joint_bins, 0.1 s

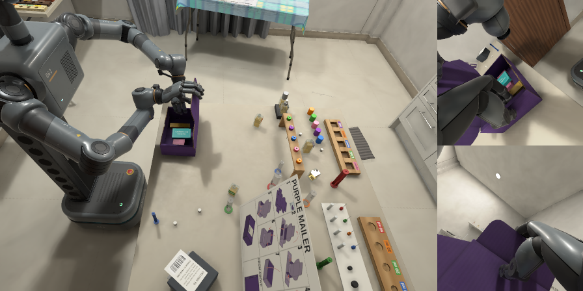R joints 62 37 -87 103 -37 -86 109, 615 30 234, 89 2 -45, 45 -1 89, 48, tips 16 17 124, 27 81 124, 6 81 124, -15 76 121. L joints 34 58 -42 114 83 -60 -45, 525 120 60, 17 1 -98, 0 100 1, 4, tips 17 -38 122, 25 -58 124, 6 -59 124, -14 -59 121. Torso joints 654. Base. Camera 685 -748 941, 3 60 -80, 100 3 6

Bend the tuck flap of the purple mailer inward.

128 123 122 119 116 121 137 85 128 128 128 128 128 128 128 128 128 128 128 128 128 128 128 128 128 128 128 0 128 130 130 128 127 129 128 128 128 127 128 129 129 128 128 128
